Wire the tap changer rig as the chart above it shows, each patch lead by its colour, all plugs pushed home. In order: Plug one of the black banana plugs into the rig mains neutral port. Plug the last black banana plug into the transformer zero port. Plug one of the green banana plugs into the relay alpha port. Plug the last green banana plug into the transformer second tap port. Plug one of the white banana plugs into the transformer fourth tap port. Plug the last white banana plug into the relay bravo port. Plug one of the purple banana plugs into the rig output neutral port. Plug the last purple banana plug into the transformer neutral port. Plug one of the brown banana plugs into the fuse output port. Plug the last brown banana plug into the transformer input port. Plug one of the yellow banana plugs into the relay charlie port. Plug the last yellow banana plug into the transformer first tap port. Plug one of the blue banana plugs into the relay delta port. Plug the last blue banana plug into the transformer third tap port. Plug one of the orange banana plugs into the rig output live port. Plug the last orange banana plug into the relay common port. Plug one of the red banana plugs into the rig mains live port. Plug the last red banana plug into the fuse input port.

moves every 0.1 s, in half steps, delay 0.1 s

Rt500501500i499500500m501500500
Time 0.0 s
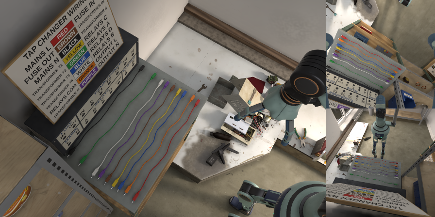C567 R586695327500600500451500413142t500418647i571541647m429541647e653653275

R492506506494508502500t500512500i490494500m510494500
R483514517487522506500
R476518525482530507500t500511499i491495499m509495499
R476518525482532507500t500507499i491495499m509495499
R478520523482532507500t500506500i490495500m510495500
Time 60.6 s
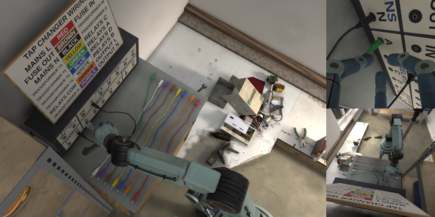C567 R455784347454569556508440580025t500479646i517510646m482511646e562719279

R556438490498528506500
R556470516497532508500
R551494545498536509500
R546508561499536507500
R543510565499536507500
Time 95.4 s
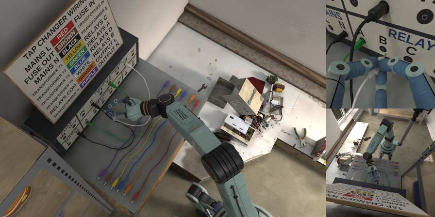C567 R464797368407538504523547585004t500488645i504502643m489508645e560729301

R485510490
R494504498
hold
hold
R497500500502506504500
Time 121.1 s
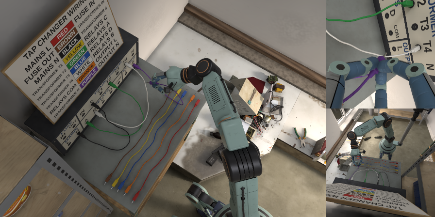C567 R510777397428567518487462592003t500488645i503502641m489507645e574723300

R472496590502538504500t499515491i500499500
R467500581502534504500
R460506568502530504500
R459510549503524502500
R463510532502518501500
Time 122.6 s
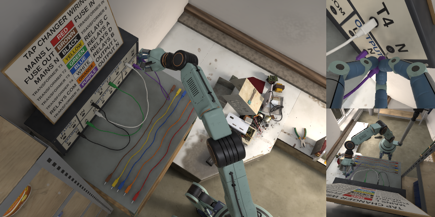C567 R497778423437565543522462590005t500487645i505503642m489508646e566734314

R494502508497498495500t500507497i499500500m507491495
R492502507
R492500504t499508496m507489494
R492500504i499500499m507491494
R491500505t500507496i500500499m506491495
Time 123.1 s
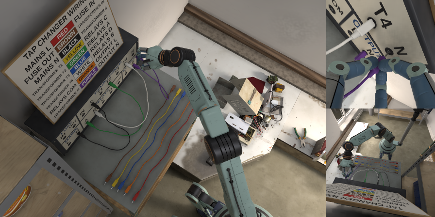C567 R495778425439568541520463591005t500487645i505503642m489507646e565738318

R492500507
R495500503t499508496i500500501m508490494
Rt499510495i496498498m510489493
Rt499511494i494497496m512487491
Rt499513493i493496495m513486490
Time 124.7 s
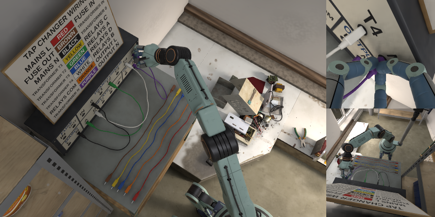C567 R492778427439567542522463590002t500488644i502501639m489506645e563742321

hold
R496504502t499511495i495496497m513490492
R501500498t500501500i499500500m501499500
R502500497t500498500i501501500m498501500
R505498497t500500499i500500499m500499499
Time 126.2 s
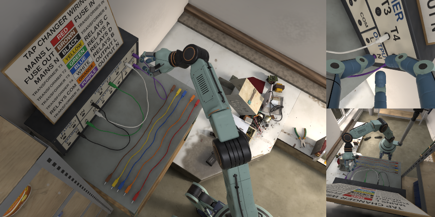C567 R501769410430567525496462592021t500481646i515509645m483509646e570731312

R474512401500462497500
R474514401500462497500
R472512402500464497500
R471512401497464498500
R471512401497462498500
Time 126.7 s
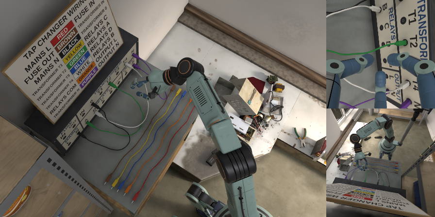C567 R493772382427569501465461585024t500480646i518510647m482510647e570724301

R471514401500462497500
R471512401500462497500
R471514401500462497500
R471516404500464497500
R472520402500462497500
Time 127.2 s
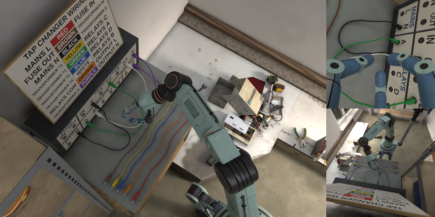C567 R486776355433570477437462568024t500480646i518510647m482510647e569721293

R473524405498462496500
R474530413498462496500
R476536417498462499500
R476542420498462499500
R477544426500464497500
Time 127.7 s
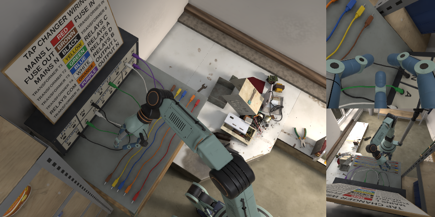C567 R479784329446571455417464542024t500480646i518510647m482510647e565721290

R479546436500468497500
R485540448500472500500
R488530460500478500500
R493518477498488499500
hold
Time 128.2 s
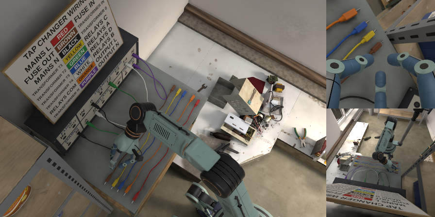C567 R474795313461572443408465519024t500480646i518510647m482510647e559724291

R500500500500500500500
hold
R497502498
R482520484
R467542467500498500500
R463550463
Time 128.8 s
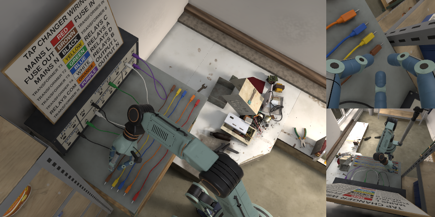C567 R473797312461572442408465518024t500480646i518510647m482510647e558725291

R469548471
R484542482
R493536492
R496520502
R496508505
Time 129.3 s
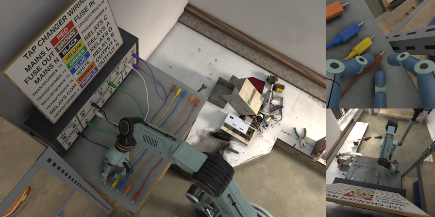C567 R466809305462572442408466517024t500480646i518510647m482510647e553728292

R499506502
R503508500
R501508498t500503501i495497500m504497500
hold
R500506500t500502502i495497500m503496500
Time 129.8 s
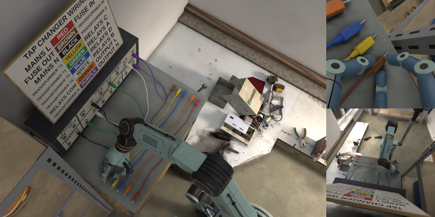C567 R466810305462572442408465518021t500483645i517510647m484511646e552728292

Rt500502501i495498500m504497500
Rt500499500i496498498m503497498
Rt500506496i489494493m511492493
Rt500511493i483490488m517488488
Rt500513493i484491489m518488488
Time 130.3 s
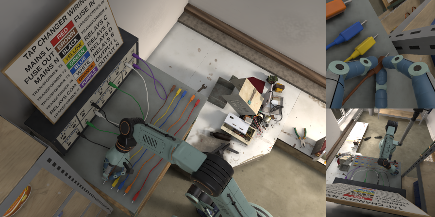C567 R467810305462572442408466518008t500487645i508505645m489508646e552728292

R500498500t500513493i487492491
R500490500i488493492m517487488
R500478503
R503468505t500511495i495497497m514488490
R503472505t500508496i499499499m511490492
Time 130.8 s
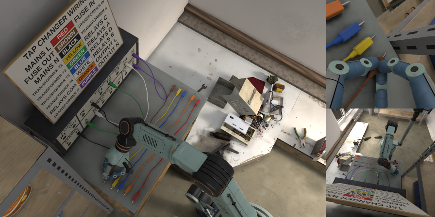C567 R466808305462572442408465518003t500488644i503502641m490508645e553728292

R502486504m511489492
hold
R500500500
hold
R498492506500508500500t500509495i498499500m510488492
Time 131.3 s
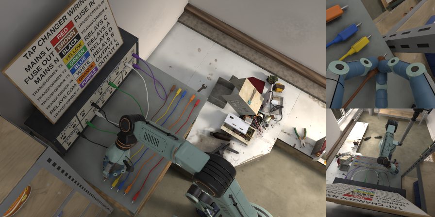C567 R467804306462572442408465518003t500487645i503502641m490508645e554727291

R493478515499522502500
R492470519500532503500
R491468521500536503500
R490470523500536503500i499499500m510487492
R489472524499538504500
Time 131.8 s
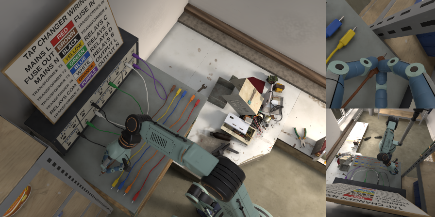C567 R464798311448571453416464540003t500487645i503502642m490507645e559723288

R490474523499538504500
R490474523500536503500
R490476523500536503500
R490478523499536502500
R490478523500536503500t499511495i500500499m510486492
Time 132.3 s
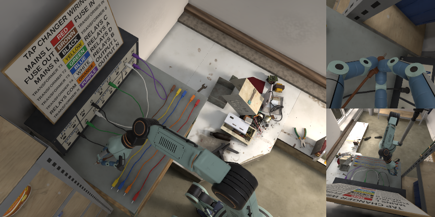C567 R461791318433569474435462566004t500487645i503502642m489507646e566718282

R487480523500536503500
R488478521500536503500
R487478523500536503500t499511494i500500501m510486491
R487478523500538503500t499512493i499499500m511485490
R487480523500538503500t499513493i497498499m513484489
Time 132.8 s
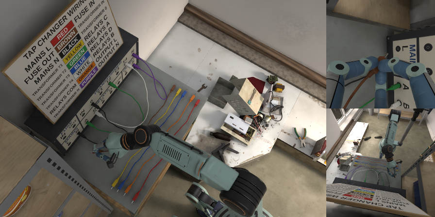C567 R457785325426568498463461584004t500487645i504502642m489507646e571716278

R488480521500536503500t499515492i495496497m515483487
R489478524500536503500t499515491i494496496m516482486
R487480523500536503500t499513493i498498499m513484489
R483482525498538503500t499511494i502501502m510485491
R476486527498536503500t499511494
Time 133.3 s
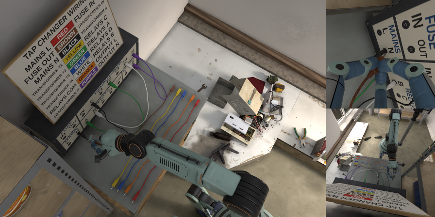C567 R454779332429566524494461592003t500487645i503501642m489507646e572715275

R468492531500536503500t499511494i502501501
R463496532500532503500t499511494
R463502527500522503500t499513493i497498498m513484489
R475506519502512501500t499514492i495497497m514483488
R491504508502506501500t499513493i497498498m512484489
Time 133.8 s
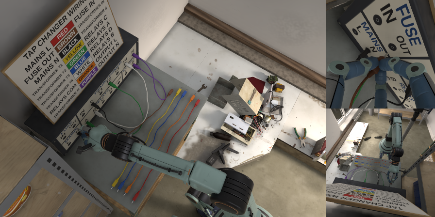C567 R445778340436565541519462590004t500487645i505502643m489507646e564718278

Rt499511494i501500500m511485491
Rt499511494
Rt499512494
Rt499512494
hold
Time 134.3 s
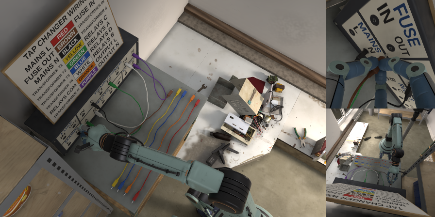C567 R445778341436564543521461590005t500487645i505502643m489507646e562719279

R493500502t499511494i501501501m510486491
R484500508498498499500t499507496i504502502m506491494
R483502509t500506497i498499498m507492495
R489500507
R493498505
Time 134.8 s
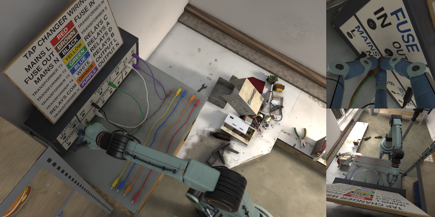C567 R442778342436565542520462590006t500487645i506503643m489508645e560720280

R492500507i500501501m506490495
R493500505t500508496i497499499m508490494
Rt499507496i500501500m507490494
Rt499509495i497498498m510489493
Rt499511495i495497497m511488492
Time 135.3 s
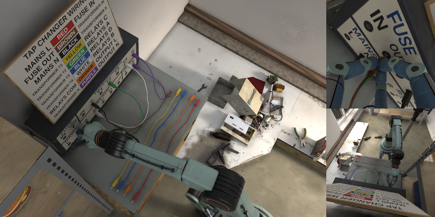C567 R441778343436565541520462590005t500487645i504502642m489507645e558721281

Rt499512493i492495494m513486490
Rt499516491i488493491m517484487
R493502505498498499500t499518489i485491488m521482483
R489502507t499519489m522482483
R487504507500500497500t499519488i486491489m522482482
R485504509t499519488
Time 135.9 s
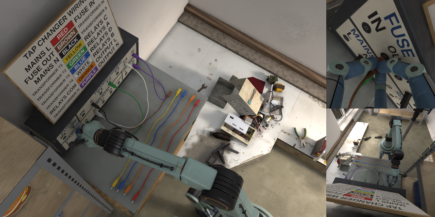C567 R440778344436565541519462591002t500487645i502501640m489506645e558722281

R484506510
R483508512
R485506509t499520489i488492491
Rt499520488
hold
hold
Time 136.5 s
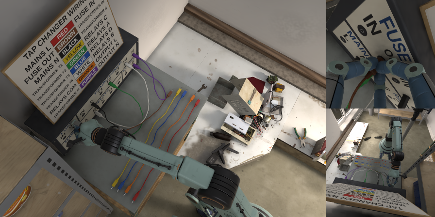C567 R438778345437566541519462591002t500487644i501500639m488505645e555723282

R496504502t499510494i495496496m512491492
R500500500t500500501i499500500m501500500
R501500498t500498500i502501500m498501500
R502500497t500499500i501501500m499500500
R508498493t500499499i503501500m499500499
R515492491t500500499i501500500m500499499
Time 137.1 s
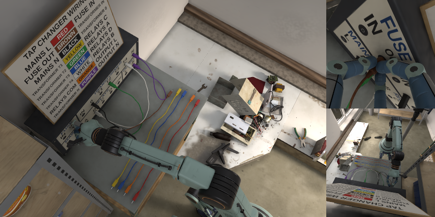C567 R438778344437566541519462591006t500485645i502500640m486507646e556722282

R523482487t500498499i502501500m498500499
R529476482500504500500t500498500
R537466476498514499500t500498501i507505503m497502501
R544464476497524500500t500498502i510506505
R551476497497532500500t500498502i511507506m498502502
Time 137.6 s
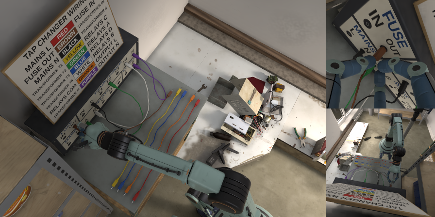C567 R445772340439566544523462590010t500483644i505502640m484508645e563718278

R557492522498536499500t500498501i508505504m499502501
R562506538497538498500t500498501i505504503
R565510546498538499500i503502501
R567514550498538499500
R566514552498538499500
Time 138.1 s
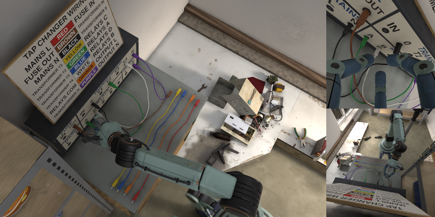C567 R462770346456567560551464578023t500480647i516510646m483510647e569715275

R566514552497538498500
R565512551497538498500
R565512551498538499500
R566514552498538499500
R565514551498536499500
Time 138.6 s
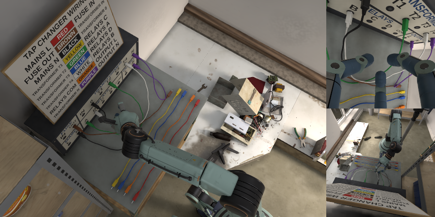C567 R481774361480569570575466556024t500480647i517510646m483510647e570715276

R565514551498538499500
R561516548498538499500
R560520547497538498500
R555522543497536498500
R552524544498538499500
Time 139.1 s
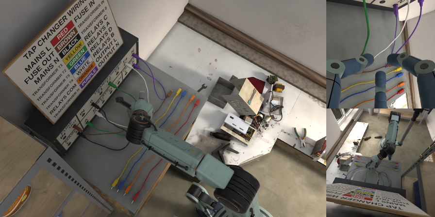C567 R499778374505571571590466528024t500480647i517510646m483510647e566718280

R551526542498538499500
R548528540500536497500
R542528533500532497500
R535524527498528499500
R519514515500516500500
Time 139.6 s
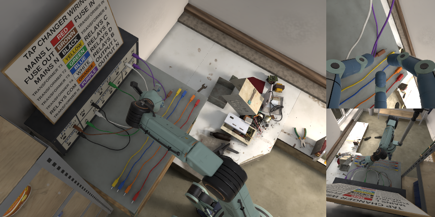C567 R514785385529572563594465497024t500480647i517510646m483510647e560723289

R506504505
hold
R500500500500500500500
R503500505
R528498532500498500500
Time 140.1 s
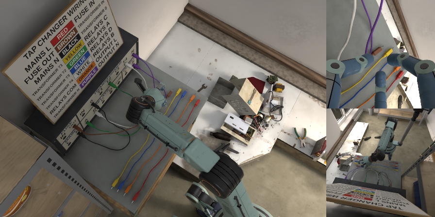C567 R517787387534572561593465490024t500480647i517510646m483510647e558724291

R554498560500496500500
R569498574500496500500
R569500574500496500500
R564516571500496500500
R555538563500496500500
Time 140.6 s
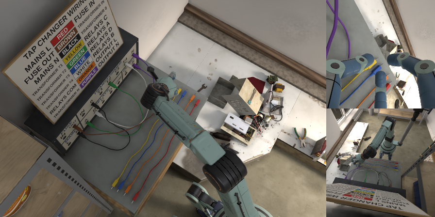C567 R530787402532572562593465493024t500480647i517510646m483510647e562725295

R537560547
R516574522
R495568496
R480552474
R472530461
